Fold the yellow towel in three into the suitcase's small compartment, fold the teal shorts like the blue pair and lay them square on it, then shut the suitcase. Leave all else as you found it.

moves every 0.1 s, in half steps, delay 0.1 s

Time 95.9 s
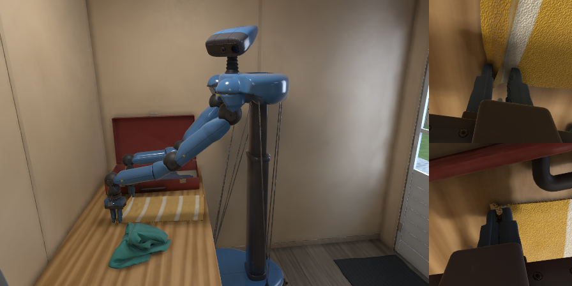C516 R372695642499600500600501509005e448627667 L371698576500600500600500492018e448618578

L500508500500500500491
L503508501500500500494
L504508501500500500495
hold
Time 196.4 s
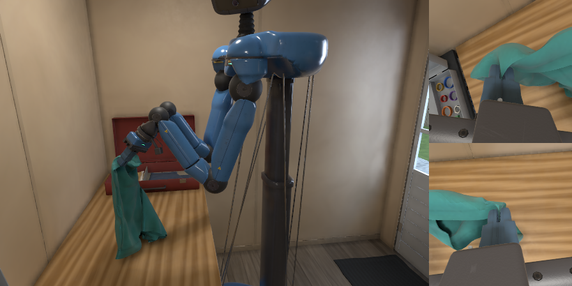C516 R409591547432573494481490598002e490609582 L408590505432573492537544582004e498609500

R465438509502496518500 L471438509502496518500
R466438507502496518500 L471438509501496516500
R466440507501496516500 L471440509501496516500
R466440507502496514500 L473440509502498514500
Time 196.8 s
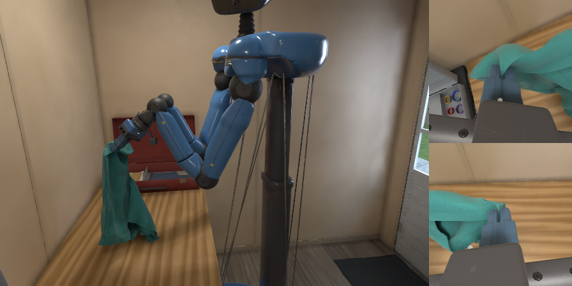C516 R401577549424564493480487597002e483606579 L401577507423563490528547584004e490606503

R466440507502498512500 L473440509502498512500
R467440509501498510500 L473442509501498510500
R466442507503498510500 L473442509501498510500
R468442506503498510500 L475442506503498510500
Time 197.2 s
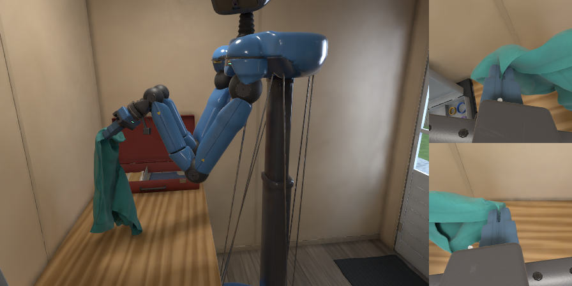C516 R393564551419558492479483596002e474600575 L395564509419557490524548584004e480600506

R468440506501498510500 L475440506503498510500
R468440506501498510500 L473442507501498510500
R468442506501498510500 L473442509501498510500
R468442506503498510500 L473442509501498510500
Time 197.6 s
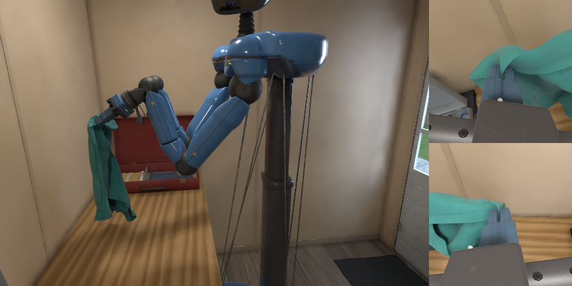C516 R386551552415552492479481596002e464594573 L389551511415552490519548586004e471593508

R468442504503498510500 L475442506503498510500
R470442504501498510500 L475442506503498510500
R472446503501498510500 L476446504501498510500
R474450504503498510500 L478452505501500510500
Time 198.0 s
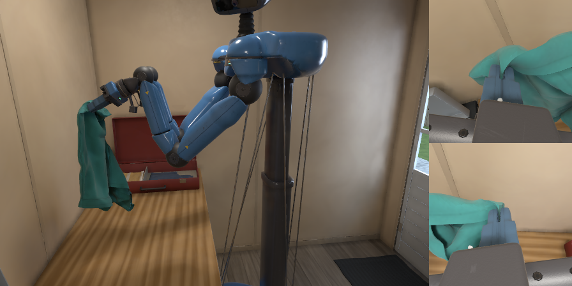C516 R379539553412547491479478595002e456586571 L383539512412546489515548587004e463586511

R478456503502498508500 L480456504502500508500
R482462502500498506500 L482462504502498506500
R484468501500500506500 L486468502500498506500
R488472502 L489472504500500506500
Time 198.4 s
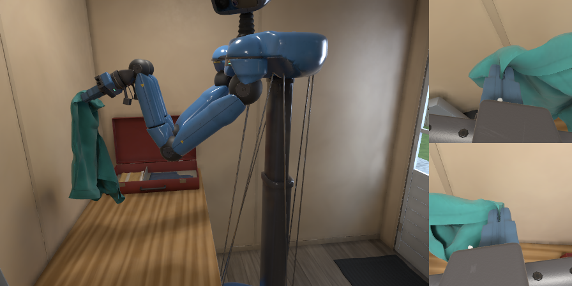C516 R374531553410543491479476595002e451581570 L378530513410542489512548587004e458580512

R490478501501498504500 L492478502501500504500
R494484500 L496484499
R498490501 L497490499501500502500
hold
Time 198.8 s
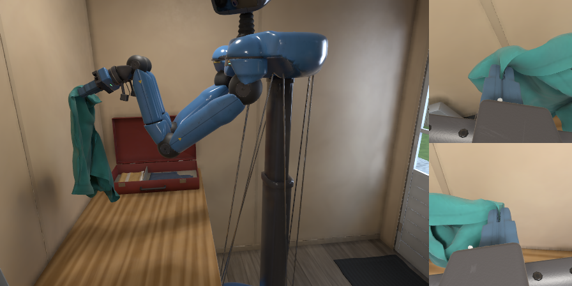C516 R372527554409541490479475594002e449579570 L376527513409541490511547587004e457578512

hold
hold
hold
L504498501
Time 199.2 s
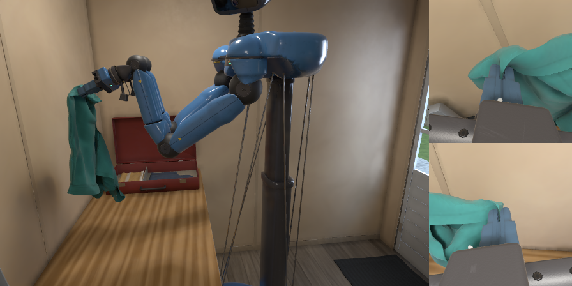C516 R372527554409541490479475594002e449579570 L376527513409540490511547587004e457578512

R503498501
hold
hold
hold
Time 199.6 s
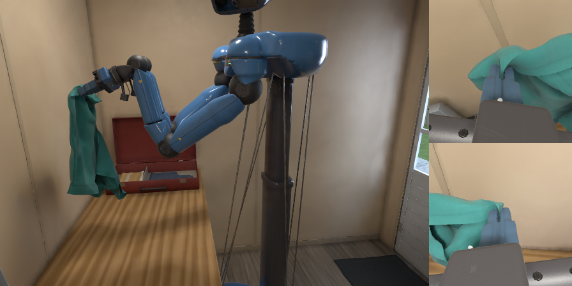C516 R372527554409541490479475594002e449579570 L377527513409540490511547587004e457578512

hold
hold
hold
hold
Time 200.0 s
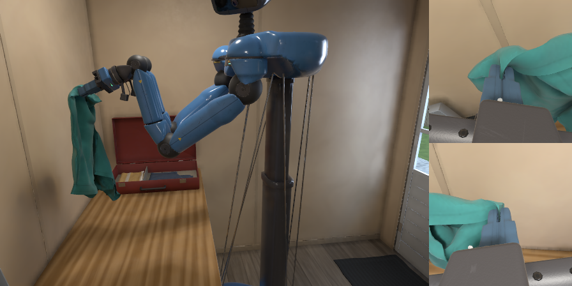C516 R372527554409541490479475594002e449579570 L377527513409540490511547587004e457578512

hold
hold
hold
hold
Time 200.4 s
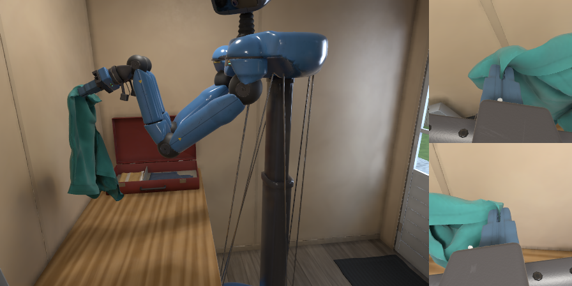C516 R372527554409541490479475594002e449579570 L377527513409540490511547587004e457578512

hold
hold
hold
hold
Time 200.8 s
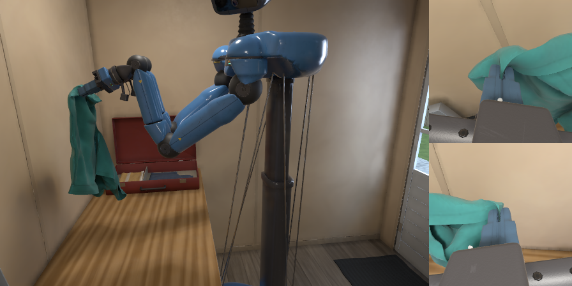C516 R372527554409541490479475594002e449579570 L377527513409540490511547587004e457578512

hold
hold
hold
hold
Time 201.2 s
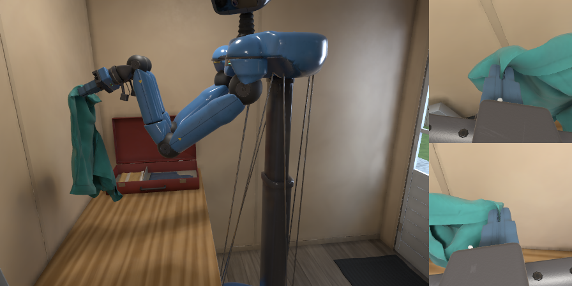C516 R372527554409541490479475594002e449579570 L377527513409540490511547587004e457578512

hold
hold
hold
hold
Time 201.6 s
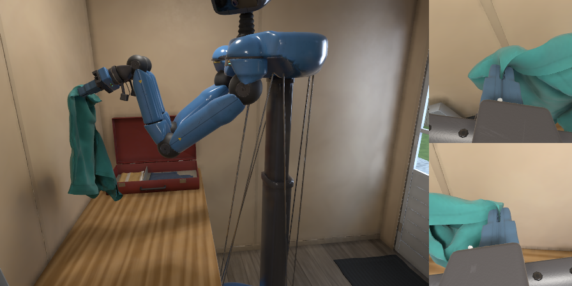C516 R372527554409541490479475594002e449579570 L377527513409540490511547587004e457578512

hold
hold
hold
hold
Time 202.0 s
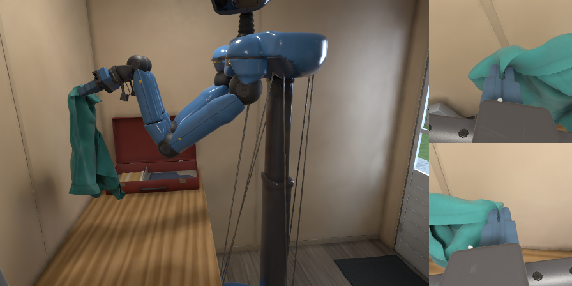C516 R372527554409541490479475594002e449579570 L377527513409540490511547587004e457578512

hold
hold
hold
hold
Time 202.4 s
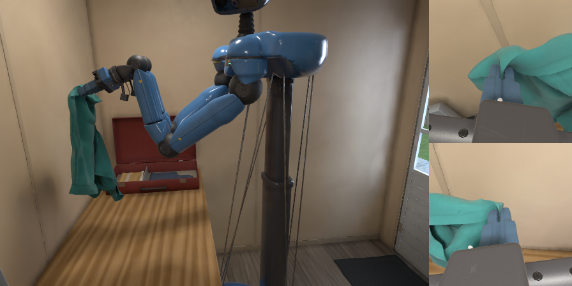C516 R372527554409541490479475594002e449579570 L377527513409540490511547587004e457578512

hold
R493500498500500500500 L491502499499498498500
R480504498501500496500 L480506496501498496500
R470510497500500494500 L471510495502500493500
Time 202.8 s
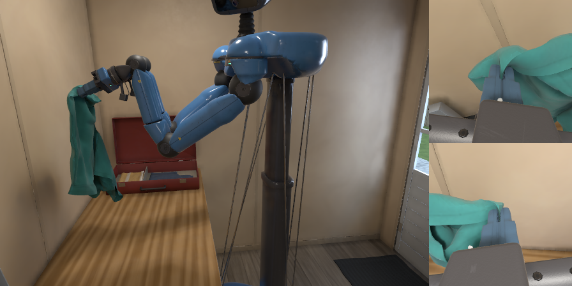C516 R370528553410543491478475594002e448578571 L375528513410542489511547588004e456577512

R461512496501500491500 L463512495501500491500
R456518495501500489500 L456518493501500489500
R453522497500500487500 L453524492502500487500
R453528497501500485500 L453530492503500484500
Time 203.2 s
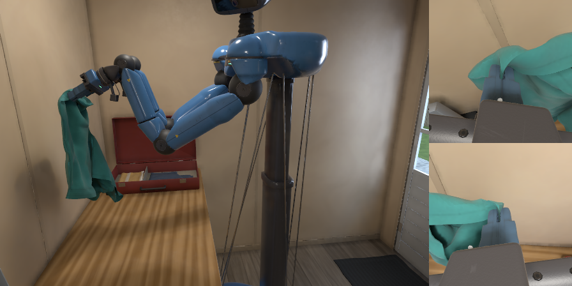C516 R360532553414550491476477594002e445574572 L365532511414550490516545588004e452573510

R456534495503500482500 L455534492503500484500
R465540497502500480500 L464540493503500482500
R476544497500500481500 L475544495504500480500
R491546499501500485500 L489548497503500482500
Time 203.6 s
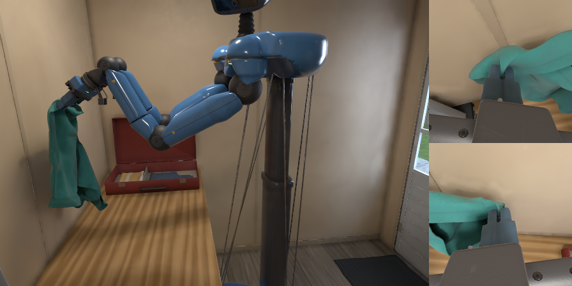C516 R351542552423563492473479594002e441569573 L356541510423563491522540589004e449568507

R504550501502500487500 L502552499502500487500
R515558501501500489500 L516558503503500489500
R521562501501500491500 L522562503501500491500
R526564502501500491500 L527564504501500491500
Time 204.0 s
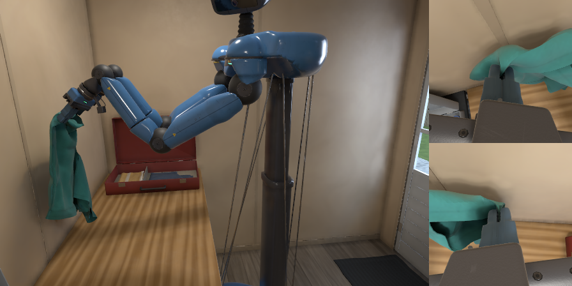C516 R353555552429570493472481594002e444575574 L358555510429570492525536590004e452574506

R528564503499498492500 L528564503501500491500
R530560503500498494500 L528560503502500493500
R530554503501500496500 L528556503500500494500
R532552502501500496500 L533552504501500496500
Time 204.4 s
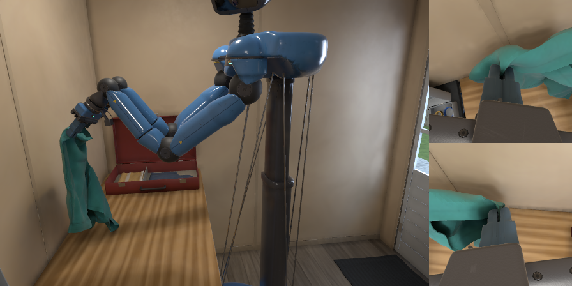C516 R360569552433573493470482594002e451583576 L364569511433574492528534590004e459582506

R535550503501500496500 L537550503501500496500
R540548506501500496500 L539550504
R544548505 L542548505501500497500
R546548504501500497500 L546548504501500496500
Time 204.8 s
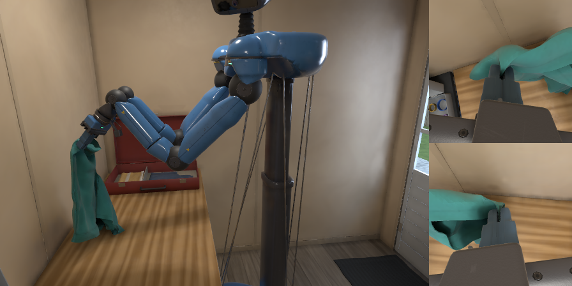C516 R368580553435575493470483594002e459592579 L372580512435576493528533590004e467591505

R546548506501500496500 L548548505501500496500
R548546505501500496500 L548546505501500496500
R550546505501500496500 L548546505501500496500
R552546504501500496500 L551546507
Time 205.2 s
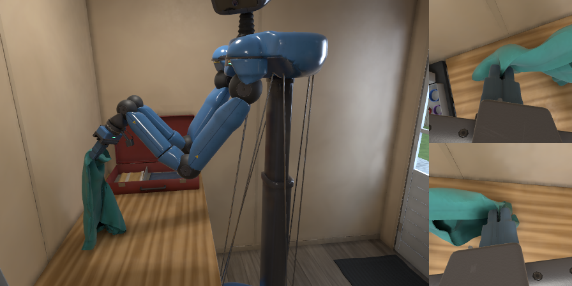C516 R378591555437577493469483594002e470600581 L383591513438578493530532590004e478599504

R552544506501500496500 L552544506501500496500
R552544506 L554544505501500496500
R552544506501500496500 L554544505501500496500
R554544505501500496500 L552544506
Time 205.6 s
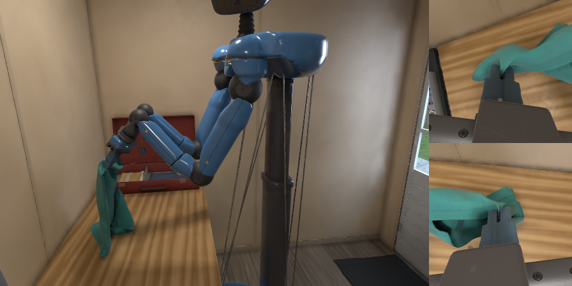C516 R390601556439579494469483594002e481606585 L395602514440580493530531590004e490606503

R552544506501500496500 L552544506501500496500
R552546506501500496500 L552546506501500496500
R552546504501500496500 L552544506501500496500
R550546505501500496500 L551544507501500496500
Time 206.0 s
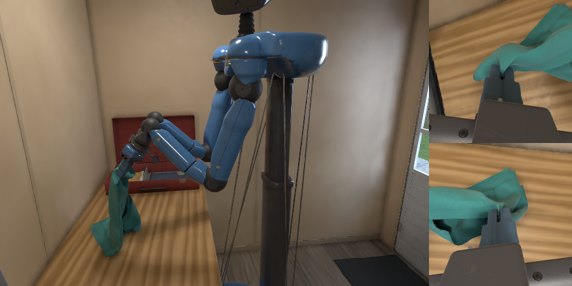C516 R402612557442581494468484594002e494611590 L406612515442581493531530590004e502611501

R550546505501500496500 L550546505501500496500
R548546505500498494500 L550548505501500496500
R548546505500498494500 L548546505502500493500
R548548505499500492500 L546546506501500491500
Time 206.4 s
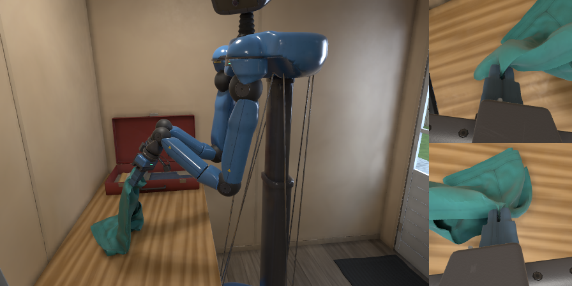C516 R413622558445584494467485593002e505614595 L417622517446584494532528590004e515613498

R548548505499500492500 L546548506501500491500
R548548505501500491500 L548548505502500493500
R544544505501500491500 L546544504502500493500
R526526502 L528526503
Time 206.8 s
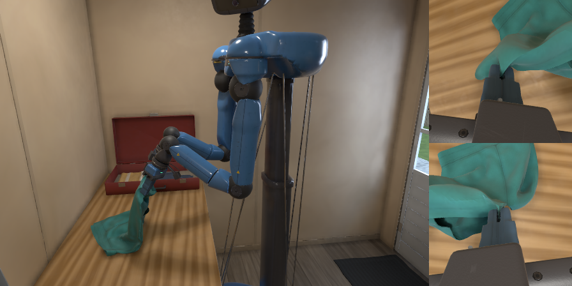C516 R423633559451587495467487593002e514614601 L428633518451587494534525591004e525614495

R509508501
R500500500
hold
hold
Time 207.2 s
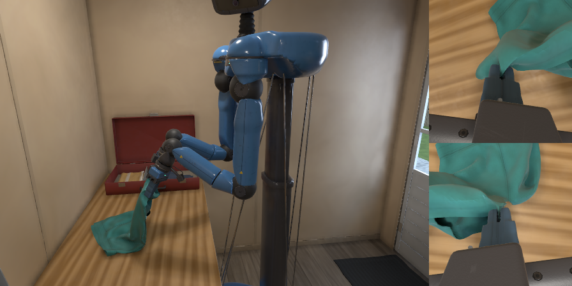C516 R424634560451587495467487593002e515614601 L429634518451587495534525591004e526614494

hold
hold
hold
R500500500
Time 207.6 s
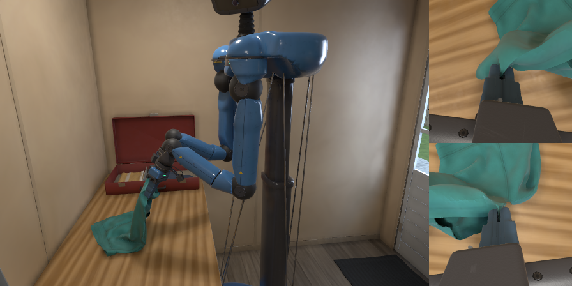C516 R424634560451587495467487593002e515614601 L429634518451587495534525591004e526614494

L497500499
hold
hold
hold
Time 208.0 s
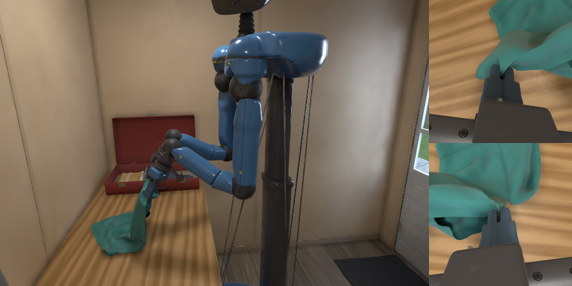C516 R424634560451587495467487593002e515614601 L428634518451587495534525591004e526614494

hold
R521520501501500497500 L522520503501500496500
R541540503502500493500 L544540505500500494500
R550546505499500492500 L552546506500500494500
R550546505499500492500 L551546507501500491500
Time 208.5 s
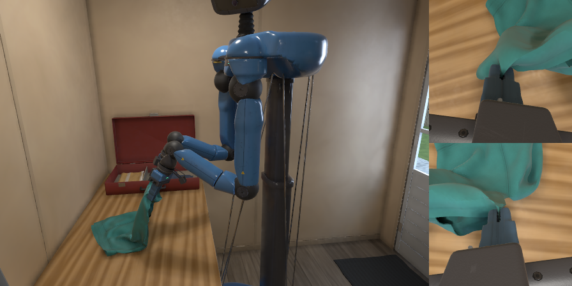C516 R429640560454589495466487593002e521614605 L434640518454589494535524591004e532614492

R550548505501500491500 L550548505501500491500
R548548505501500491500 L548548505501500491500
R546548506501498491500 L546548506501500491500
R546548506499498492500 L546548506501500491500
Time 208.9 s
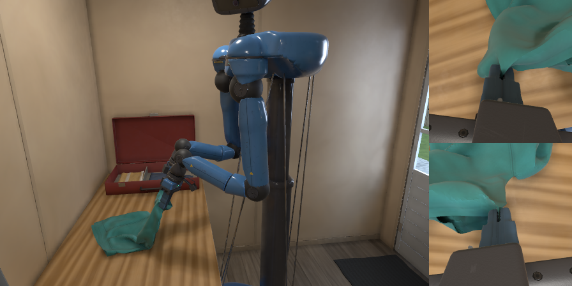C516 R441651561460592496466489593002e528613611 L445651520460591495536521591004e540613487

R548546505499500492500 L548546505503500491500
R548546505501500491500 L550546505503500491500
R548548505501500489500 L548548505503500489500
R550548505501500485500 L548548505502502487500
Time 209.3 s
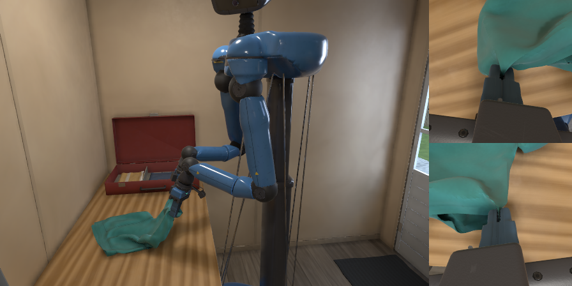C516 R451661562466594496465491593002e533611616 L456662521467594496537517591004e545612483

R546546504501500485500 L546546506502502487500
R544544505501500485500 L544544505501500485500
R539538504500500487500 L539538504501500485500
R535532503501500489500 L535534503502500487500
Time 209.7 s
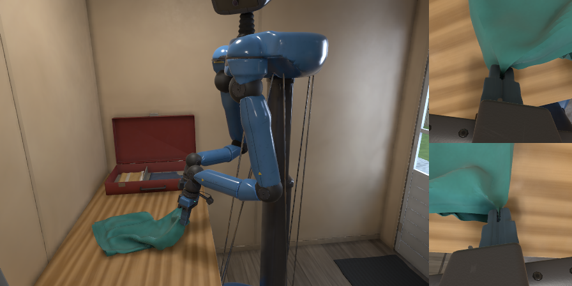C516 R461672564477597498464494593002e535610619 L466672522477597497539512591004e547611481

R528528503501500489500 L530528503501500491500
R524524503501500491500 L524522503502500493500
R520518502500500494500 L520518502502500493500
R513512500501498496500 L513512502
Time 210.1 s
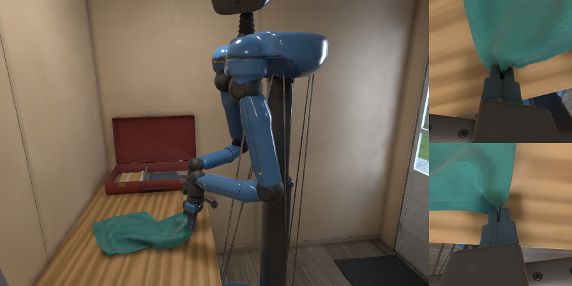C516 R467678564484599498464496593002e535610620 L472678523484599498540508591004e548611480

R506506500 L507506502501500497500
R503502501
hold
hold
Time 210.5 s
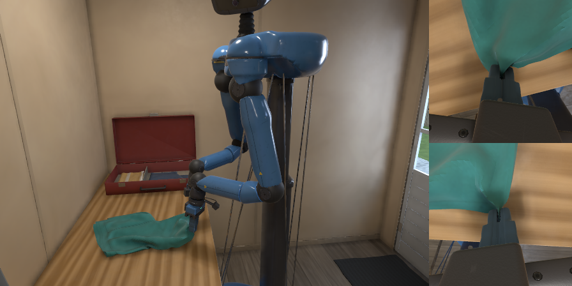C516 R469679564485599499463496593002e535610620 L473679523485599499540507591004e548611480

hold
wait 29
R506510500499500496500 L506510500499500496500
R511522501500500494500 L511522501500500494500
R513532502501500491500 L513530500501500491500
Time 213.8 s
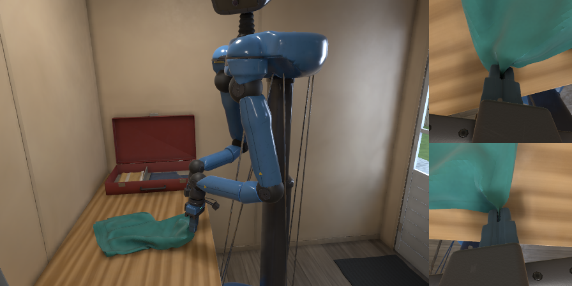C516 R470681564487599498463497593002e535610620 L474681523487599498540507591004e547611480

R515538501501500489500 L517536501503500489500
R517538501500500487500 L517538501502500487500
R518536503500500487500 L515538501500500487500
R516532503501500489500 L513532502501500491500
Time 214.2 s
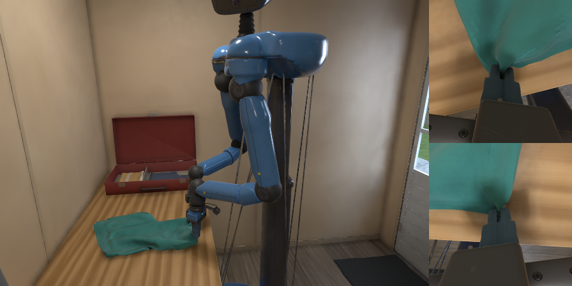C516 R473689565495600499463499593002e533611617 L478689523496600499541503591004e545612482

R511526503502500493500 L513524502502500493500
R506514500501500496500 L508512499501500496500
hold
L500500500
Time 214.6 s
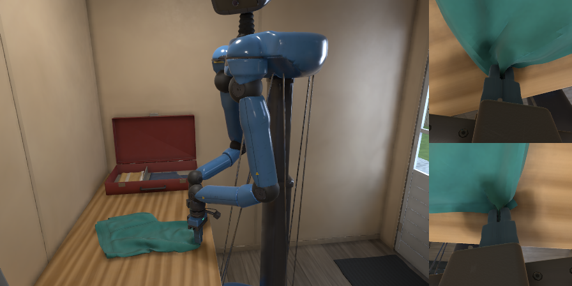C516 R475694565500600500463500593002e532611616 L480694523500600500541500591004e545612483

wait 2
R500500500500500500540 L500500500500500500540
R500500500500500500540 L500500500500500500540
R500500500500500500540 L500500500500500500540
R502500499500500500540 L502500499500500500540
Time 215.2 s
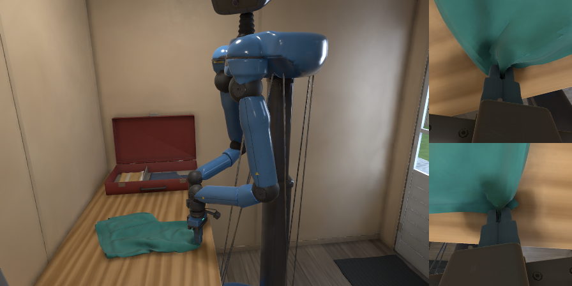C516 R475694565500600500463500593018e532611616 L480694523500600499541501591004e544612483

R502498499500500500529 L503500501500500500540
R500498500 L501498502500500500532
hold
hold
